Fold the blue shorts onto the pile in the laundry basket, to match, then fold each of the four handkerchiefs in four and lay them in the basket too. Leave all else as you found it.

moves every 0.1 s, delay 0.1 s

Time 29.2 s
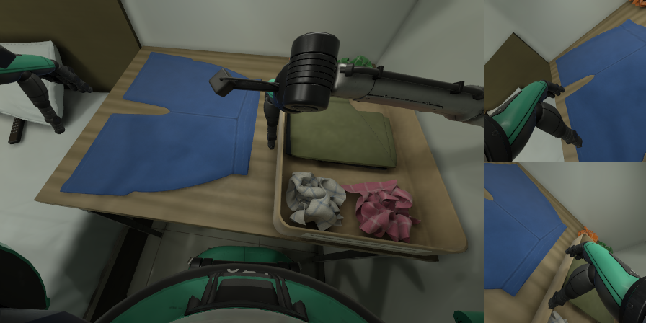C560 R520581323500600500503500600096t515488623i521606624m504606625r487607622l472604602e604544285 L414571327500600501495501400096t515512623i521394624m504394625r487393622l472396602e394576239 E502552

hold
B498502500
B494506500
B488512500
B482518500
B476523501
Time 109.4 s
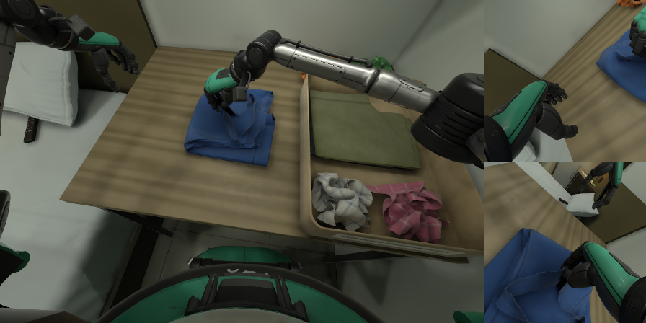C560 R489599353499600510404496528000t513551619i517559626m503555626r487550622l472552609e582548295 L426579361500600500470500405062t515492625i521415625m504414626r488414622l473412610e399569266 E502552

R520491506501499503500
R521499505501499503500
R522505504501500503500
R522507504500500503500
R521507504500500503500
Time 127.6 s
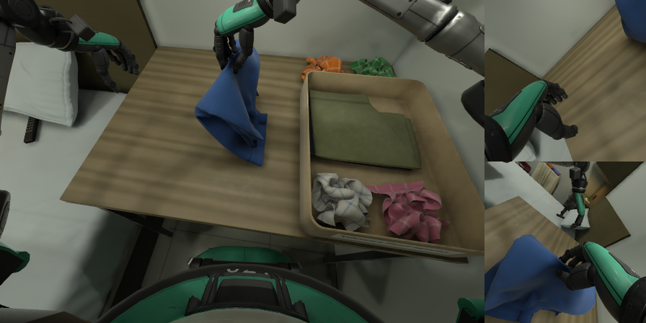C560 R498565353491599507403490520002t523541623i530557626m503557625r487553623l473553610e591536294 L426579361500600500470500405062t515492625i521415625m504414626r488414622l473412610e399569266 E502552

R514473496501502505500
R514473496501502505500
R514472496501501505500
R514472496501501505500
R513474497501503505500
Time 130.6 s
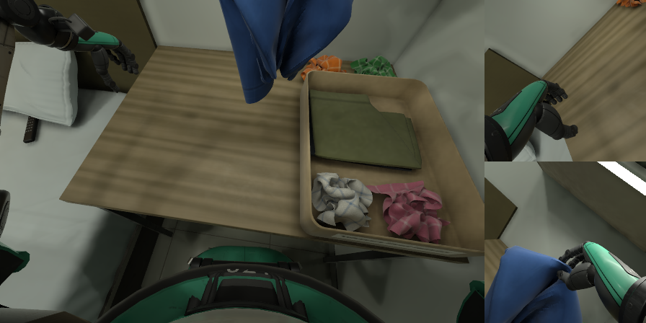C560 R526519356490584553483446582002t520541623i530557626m503558626r487553623l473553610e611521280 L426579361500600500470500405062t515492625i521415625m504414626r488414622l473412610e399569266 E502552

R506493501503512501500
R504496501
R501498500501502500500
hold
hold
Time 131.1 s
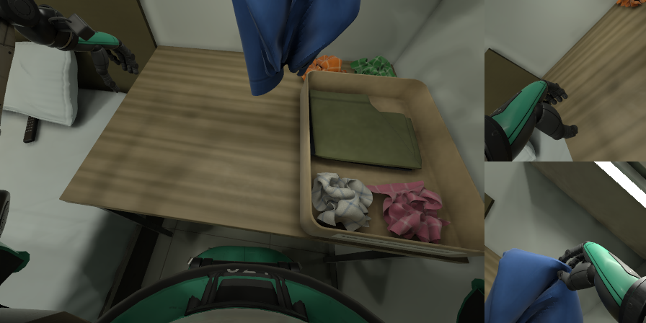C560 R529517357497582557496443582002t520541623i530557626m503558626r487553623l473553610e609520283 L426579361500600500470500405062t515492625i521415625m504414626r488414622l473412610e399569266 E502552

hold
hold
hold
hold
hold
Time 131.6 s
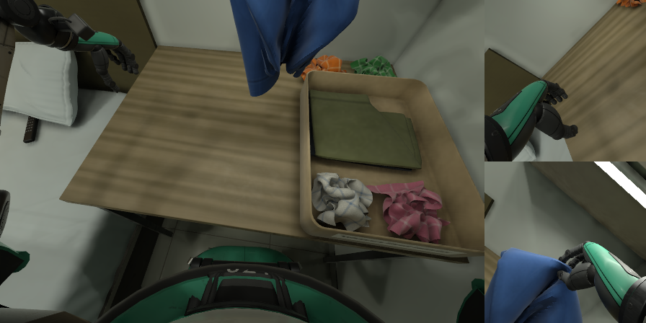C560 R529517357497582557496442582002t520541623i530557626m503558626r487553623l473553610e609520283 L426579361500600500470500405062t515492625i521415625m504414626r488414622l473412610e399569266 E502552

hold
hold
hold
hold
hold
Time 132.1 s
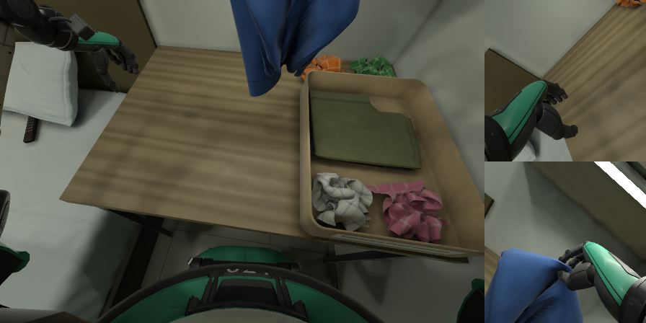C560 R529517357497582557496442582002t520541623i530557626m503558626r487553623l473553610e608520283 L426579361500600500470500405062t515492625i521415625m504414626r488414622l473412610e399569266 E502552

hold
hold
hold
B500507500
B500520500
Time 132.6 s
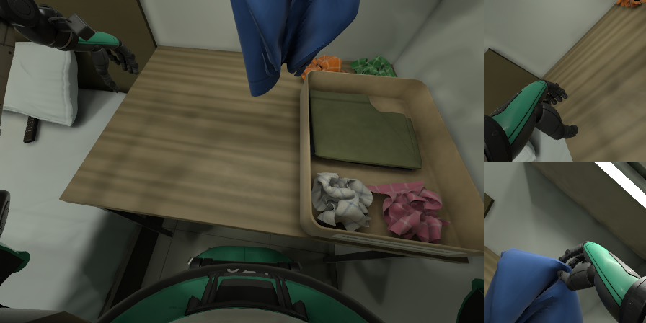C560 R529517357497582557496442582002t520541623i530557626m503558626r487553623l473553610e608520283 L426579361500600500470500405062t515492625i521415625m504414626r488414622l473412610e399569266 E502552

R497499499500501500500 B500534500
B500543500
B500548500
B500549500
B500544500
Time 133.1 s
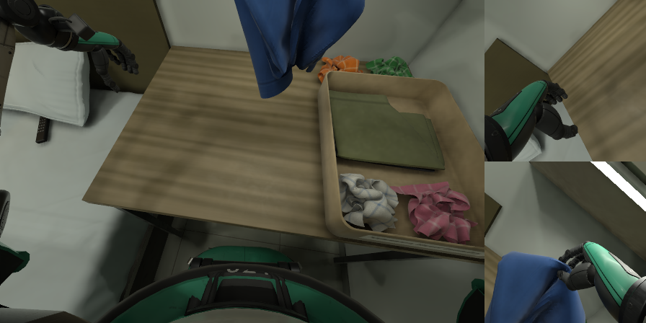C560 R529517357498582557497443582002t520541623i530557626m503558626r487553623l473553610e609520283 L427579361500600500470500405062t515492625i521415625m504414626r488414622l473412610e400569266 E502552

B500535500
B500523500
hold
hold
R505499499
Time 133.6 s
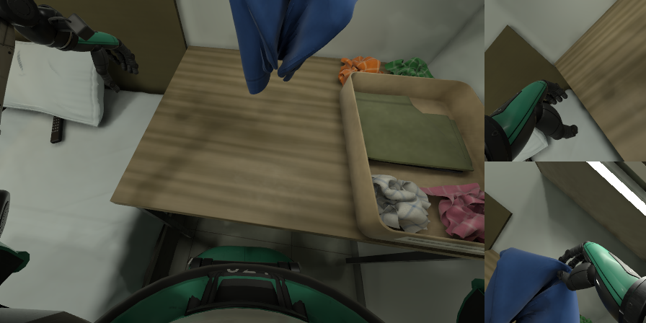C560 R529517357498582557497443582002t520541623i530557626m503558626r487553623l473553610e610520283 L427579361500600500470500405062t515492625i521415625m504414626r488414622l473412610e401569266 E502552

hold
hold
hold
hold
hold
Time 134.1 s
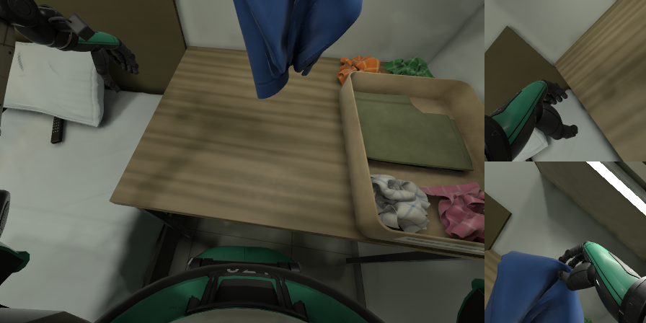C560 R529517357498582557497443582002t520541623i530557626m503558626r487553623l473553610e609520283 L427579361500600500470500405062t515492625i521415625m504414626r488414622l473412610e400569266 E502552

hold
hold
hold
hold
hold
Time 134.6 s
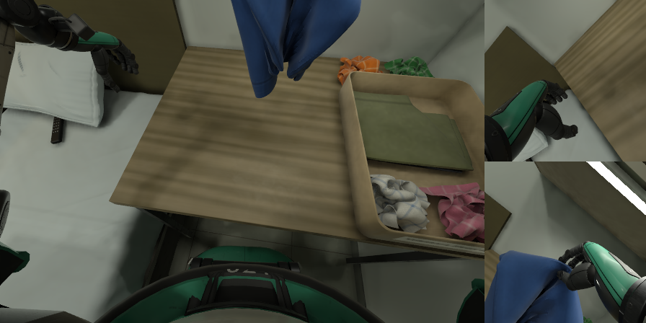C560 R529517357498582557497443582002t520541623i530557626m503558626r487553623l473553610e608520283 L426579361500600500470500405062t515492625i521415625m504414626r488414622l473412610e399569266 E502552

R502503500496501500500
R503507501491502501500
R503509502489503501500
R503509503489503501500
R503509503489503500500
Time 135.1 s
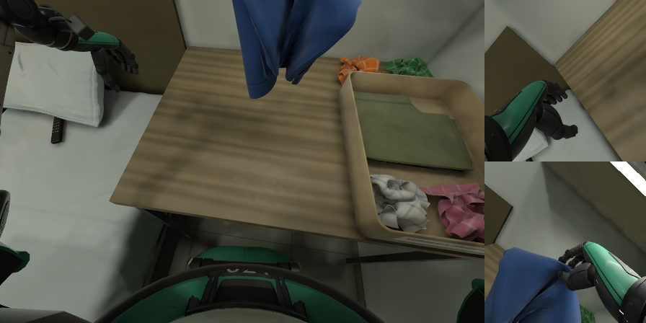C560 R530520358498587549499451587002t520541623i530557626m503558626r487553623l473553610e607520284 L426579361500600500470500405062t515492625i521415625m504414626r488414622l473412610e399569266 E502552

R504508502489503500500
R504508502489503501500
R503509502489503501500
R503510502489503501500
R503509503489503500500t501533482
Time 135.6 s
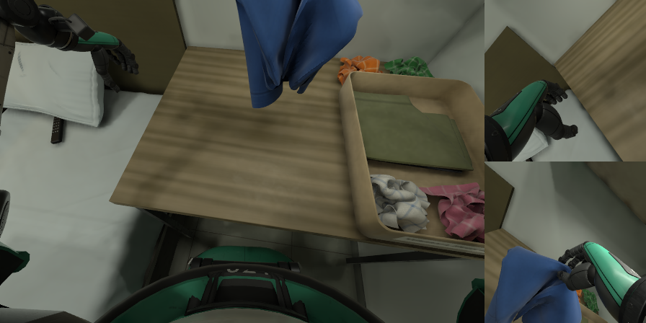C560 R532526359500595530505470595002t519541623i530557626m503558626r487553623l473553610e603519287 L426579361500600500470500405062t515492625i521415625m504414626r488414622l473412610e399569266 E502552

R504509503490503500500
R504509502490503501500
R504510502489503501500
R504509503489503501500e493497504
R503509503489503501500
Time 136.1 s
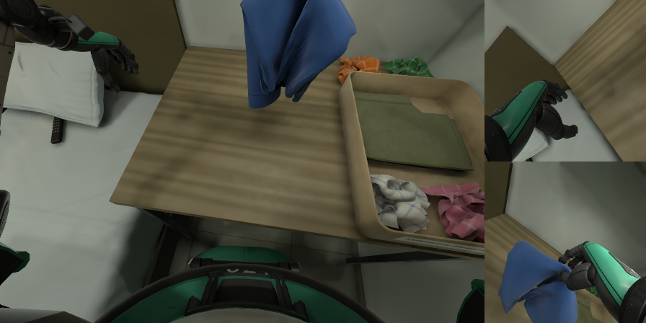C560 R534531359500599510510490599002t519541623i530557626m503558626r487553623l473553610e600520289 L426579361500600500470500405062t515492625i521415625m504414626r488414622l473412610e399569266 E502552

R504508502490502500500l500499500
R502506501494501500500
hold
hold
hold
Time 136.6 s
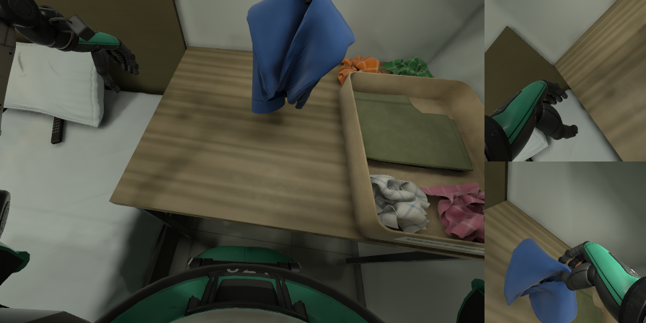C560 R535536360500600497513503599002t519540623i530557626m503558626r487553623l473552610e597519291 L426579361500600500470500405062t515492625i521415625m504414626r488414622l473412610e399569266 E502552

hold
hold
R501498499
hold
hold
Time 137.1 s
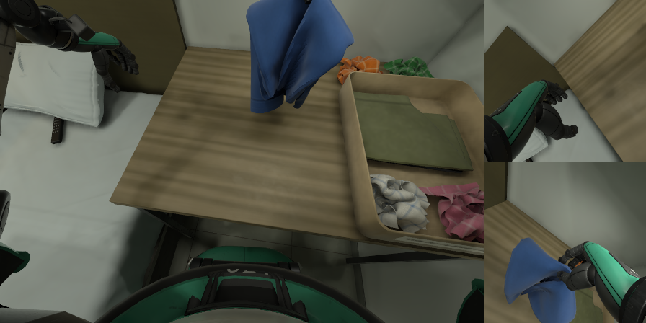C560 R535536360500600497513503599002t519540623i530557626m503558626r487553623l473552610e597519291 L426579361500600500470500405062t515492625i521415625m504414626r488414622l473412610e399569266 E502552

R500498500
hold
R499498500499500500500
hold
R500499499
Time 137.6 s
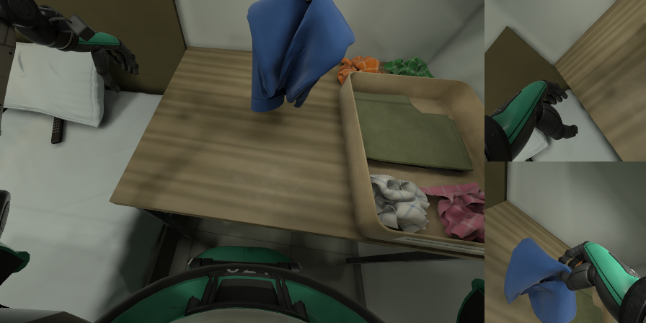C560 R535535360500600497513503599002t519540623i530557626m503558626r487553623l473552610e597519291 L426579361500600500470500405062t515492625i521415625m504414626r488414622l473412610e399569266 E502552

hold
hold
hold
hold
hold
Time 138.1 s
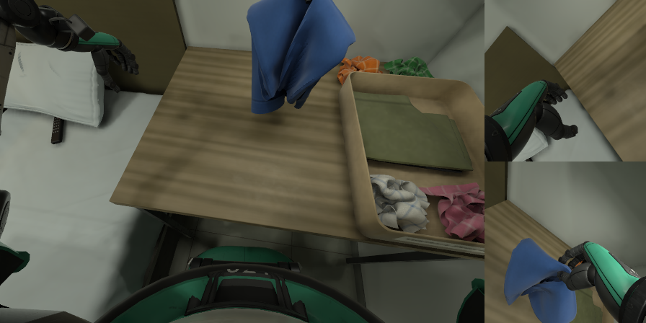C560 R535535360500600496513504599002t519540623i530557626m503558626r487553623l473552610e597519291 L426579361500600500470500405062t515492625i521415625m504414626r488414622l473412610e399569266 E502552

hold
hold
hold
hold
hold
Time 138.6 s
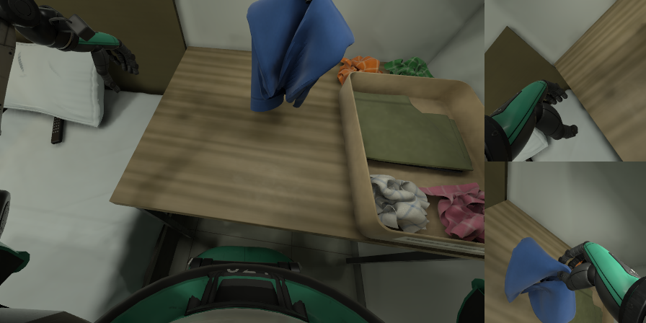C560 R535535360500600496513504599002t519540623i530557626m503558626r487553623l473552610e597519291 L426579361500600500470500405062t515492625i521415625m504414626r488414622l473412610e399569266 E502552

hold
hold
hold
hold
hold
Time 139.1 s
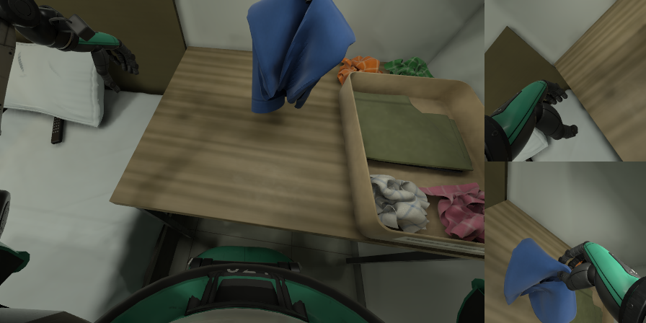C560 R535535360500600496513504599002t519540623i530557626m503558626r487553623l473552610e597519291 L426579361500600500470500405062t515492625i521415625m504414626r488414622l473412610e399569266 E502552

hold
hold
hold
hold
hold
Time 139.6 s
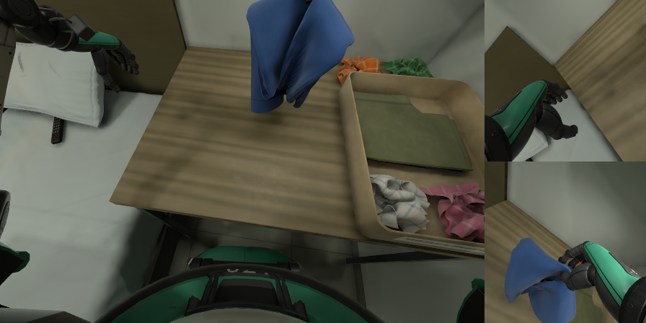C560 R535535360500600496513504599002t519540623i530557626m503558626r487553623l473552610e597519291 L426579361500600500470500405062t515492625i521415625m504414626r488414622l473412610e399569266 E502552

hold
hold
hold
hold
hold
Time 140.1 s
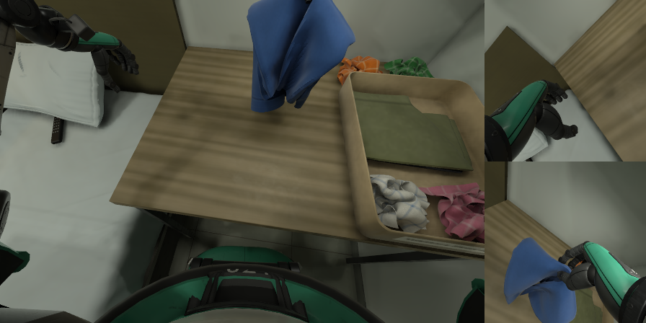C560 R535535360500600496513504599002t519540623i530557626m503558626r487553623l473552610e597519291 L426579361500600500470500405062t515492625i521415625m504414626r488414622l473412610e399569266 E502552

hold
hold
hold
hold
hold
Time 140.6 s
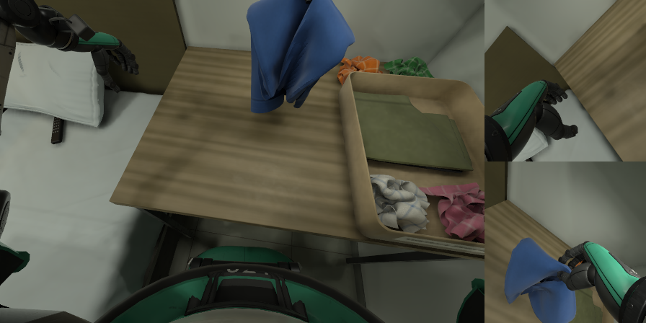C560 R535535360500600496513504599002t519540623i530557626m503558626r487553623l473552610e597519291 L426579361500600500470500405062t515492625i521415625m504414626r488414622l473412610e399569266 E502552

hold
R494503502501500500500
R487508505
R484511506501500500500
R484511506502500500500
R485511506
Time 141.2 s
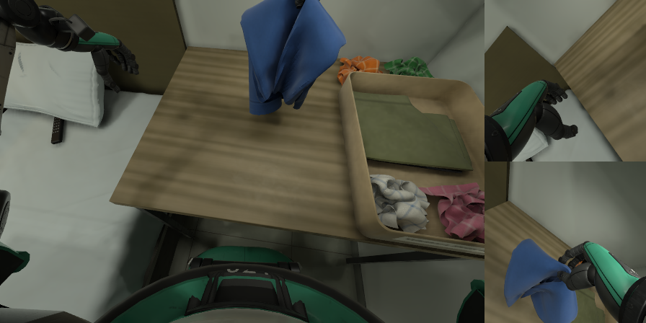C560 R531538362500600497513503599002t519540623i530557626m503558626r487553623l473552610e594520293 L426579361500600500470500405062t515492625i521415625m504414626r488414622l473412610e399569266 E502552

R485512504502500500500
R490514497503500500500
R494518488503500500500
R497521484503500500500e511508495
R497521484503500500500
